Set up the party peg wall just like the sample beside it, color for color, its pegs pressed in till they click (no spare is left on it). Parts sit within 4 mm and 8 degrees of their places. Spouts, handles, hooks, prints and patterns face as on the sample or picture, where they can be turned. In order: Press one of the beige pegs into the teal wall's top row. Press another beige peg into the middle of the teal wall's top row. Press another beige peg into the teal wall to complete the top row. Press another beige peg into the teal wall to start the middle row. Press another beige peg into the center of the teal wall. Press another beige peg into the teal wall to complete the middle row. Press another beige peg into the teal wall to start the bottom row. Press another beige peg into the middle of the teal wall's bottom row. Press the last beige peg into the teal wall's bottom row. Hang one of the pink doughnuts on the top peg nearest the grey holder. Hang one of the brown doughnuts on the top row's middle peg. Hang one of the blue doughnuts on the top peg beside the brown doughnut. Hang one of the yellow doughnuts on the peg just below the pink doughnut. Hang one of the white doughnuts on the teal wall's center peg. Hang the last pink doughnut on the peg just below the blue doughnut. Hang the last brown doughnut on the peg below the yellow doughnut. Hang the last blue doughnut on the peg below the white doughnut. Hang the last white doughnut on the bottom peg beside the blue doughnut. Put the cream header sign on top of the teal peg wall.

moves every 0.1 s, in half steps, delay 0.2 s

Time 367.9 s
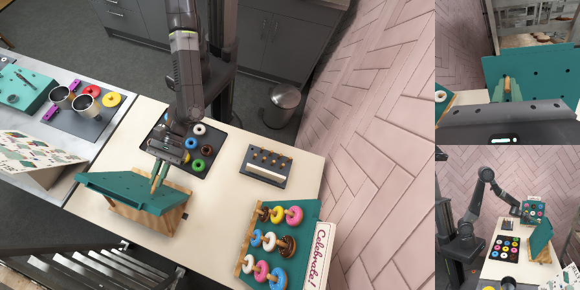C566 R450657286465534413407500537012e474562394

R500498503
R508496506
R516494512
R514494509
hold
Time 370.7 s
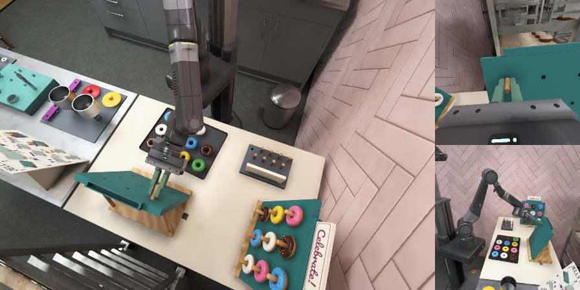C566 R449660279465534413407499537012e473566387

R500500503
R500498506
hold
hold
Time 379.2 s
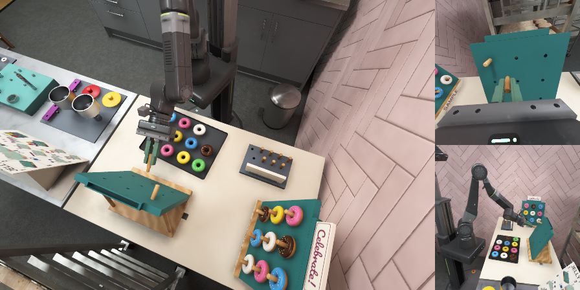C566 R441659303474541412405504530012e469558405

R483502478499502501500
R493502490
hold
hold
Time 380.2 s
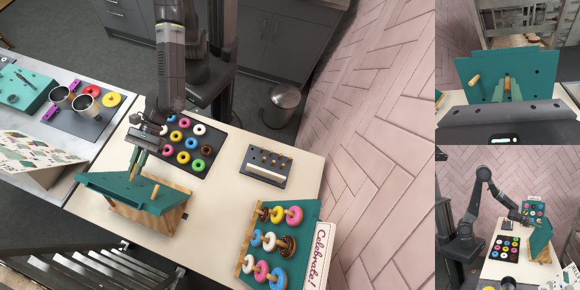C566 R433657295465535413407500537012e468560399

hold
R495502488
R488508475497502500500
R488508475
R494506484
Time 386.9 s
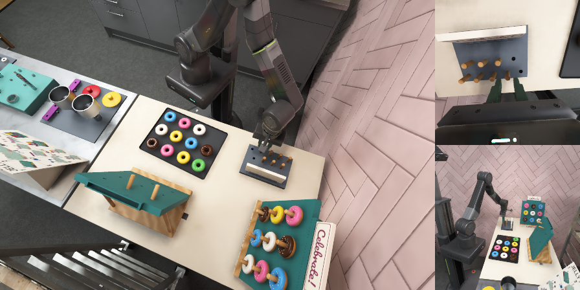C566 R545703337500600500407500537026e515575391

R497526500
R496550501
R497556500
R499548501500500500474
R499530501
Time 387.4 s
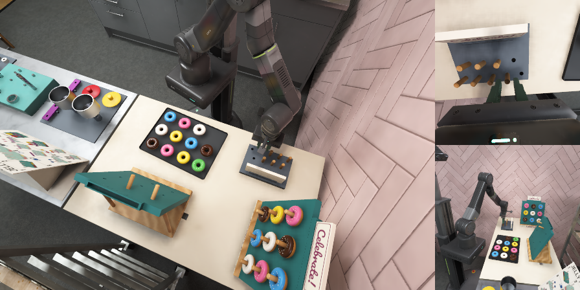C566 R544709337500600500407500537026e518577388

R499514501
hold
hold
hold
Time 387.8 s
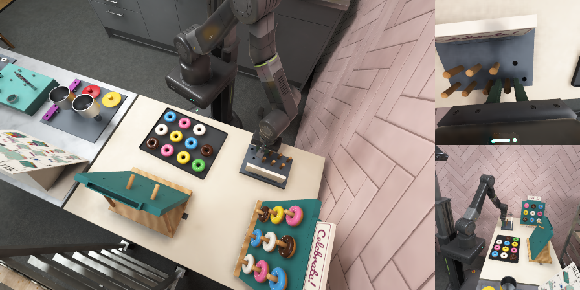C566 R544716337500600500407500537026e521582385

hold
hold
R499466501
R494434500
R476418495497498497500
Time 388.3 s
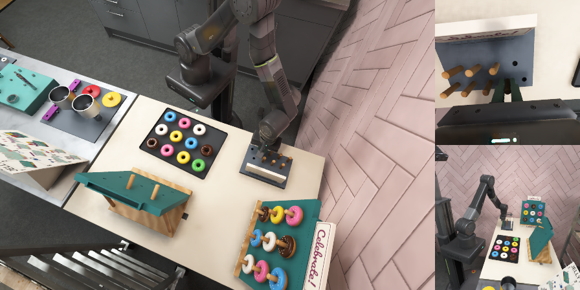C566 R544716337500600500407500537012e521582385

R452420487492498494500
R430434480488496492500
R413450476483494491500
R405462473481496491500
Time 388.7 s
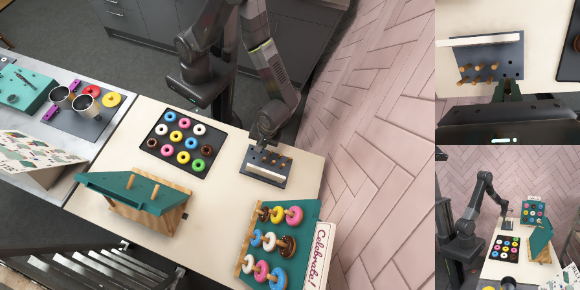C566 R539700336502600497407503536012e511572392

R402466473481496491500
R403470475479496492500
R402470476478496493500
R400470477476498495500
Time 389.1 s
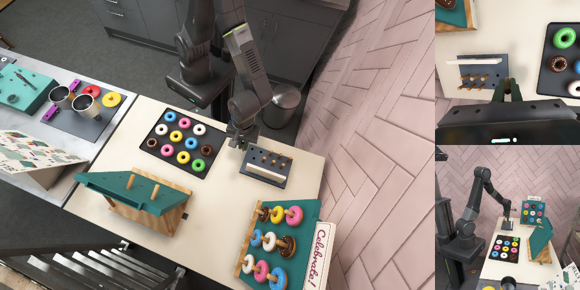C566 R519691330510598484406515531012e495564398

R400472477476498498500
R399472476473500500500
R398470477472502502500
R396468481470502506500
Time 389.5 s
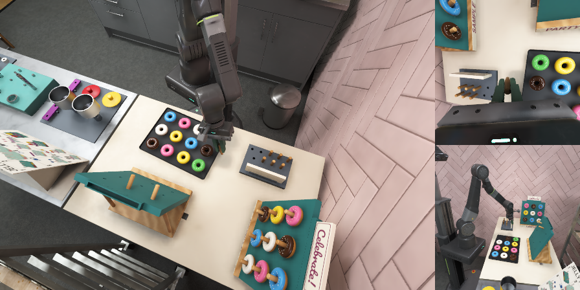C566 R497685325515593467406524525012e483559404

R396468481470504509500
R396466481468506510500
R395466483467508514500
R396464481468508518500
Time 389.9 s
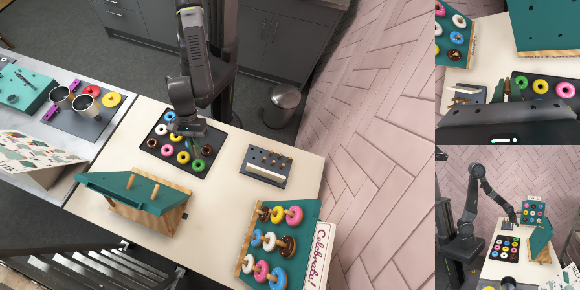C566 R475678320512584447406526521012e475557410

R400464483471508519500
R400464483471510519500
R402464484469512520500
R404464485471514521500
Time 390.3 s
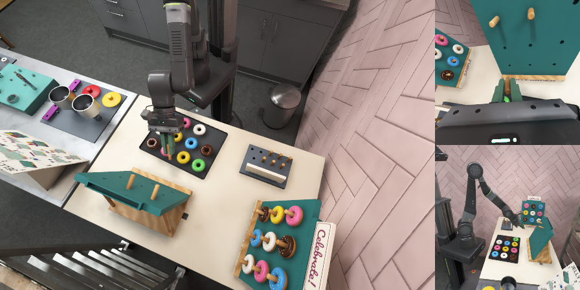C566 R453670316499570428404520520012e470556413

R407462482474514522500
R410462476475516523500
R415466472476518522500
R425476466481516518500
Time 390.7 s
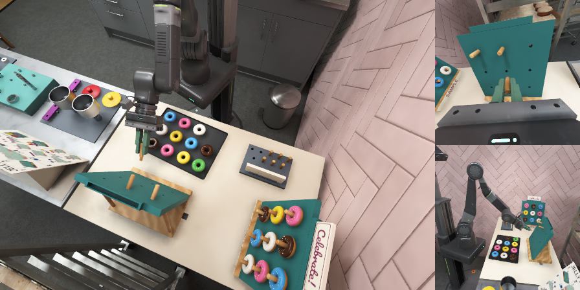C566 R432662313482551416404509526012e466556411

R441486462485514514500
R465496467491508508500
R484502477
R496502490
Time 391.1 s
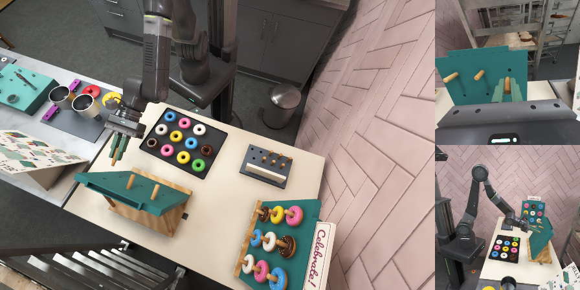C566 R415656305466535413407501536012e462559403

hold
R501498501
hold
hold
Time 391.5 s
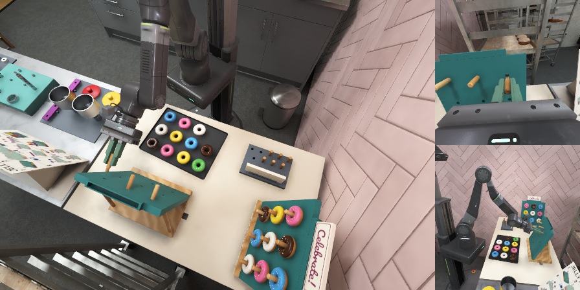C566 R413657302465534413407500537012e461560399

R500500503
R500500500
R496504490
R492508480
R491510478
R495506483
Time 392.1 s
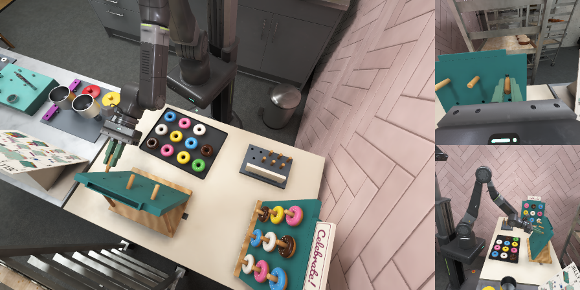C566 R412657301465534413407500537012e460561398

R496502490
R496502493
hold
R499500499
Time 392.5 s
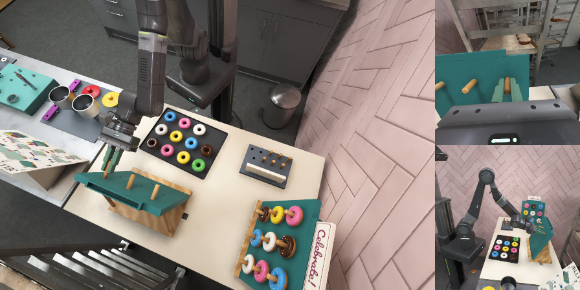C566 R411659297465534413407500537012e459563394

hold
hold
R496502493
R492506486
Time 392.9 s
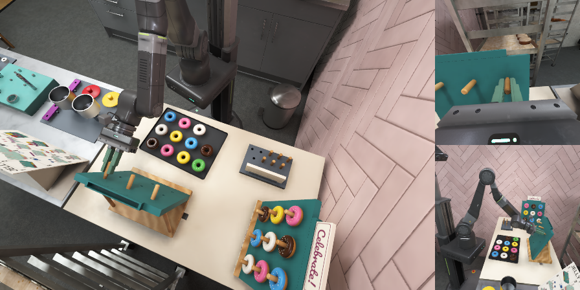C566 R411659296465534413407500537012e459563393

R490508480
R491508478
R490508477
R492506486
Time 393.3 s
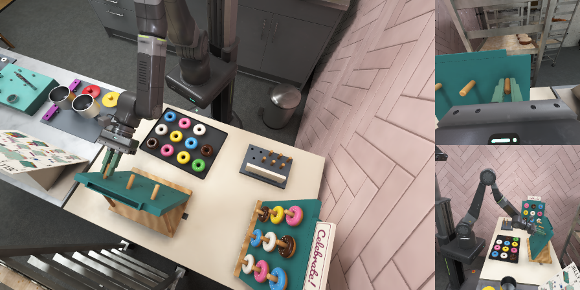C566 R410660295465534413407500537012e458564392

R497500497
R500498506
R501498507
hold
